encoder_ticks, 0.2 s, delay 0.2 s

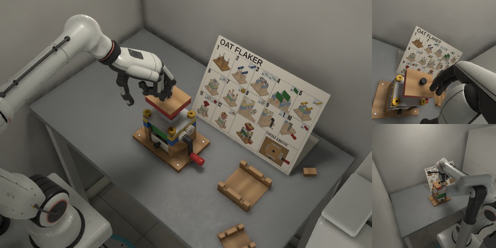R joints -7 -27 114 -51 82 17, 446 -37 1142, -7 -9 -99, 86 -51 -1, 70, tips 21 20 177, 33 112 178, 9 112 178, -14 57 94, -31 55 85. Torso joints 418. Base. Camera -110 -724 2101, 45 43 -78, 67 -74 -2
1963,1737,3342,1464,2977,2245,70,21,20,177,33,112,178,9,112,178,-14,57,94,-31,55,85,418,0,0,2048

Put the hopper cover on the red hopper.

1965,1755,3258,1446,3052,2182,70,21,21,177,33,112,178,9,112,178,-14,57,94,-30,56,84,418,0,0,2048
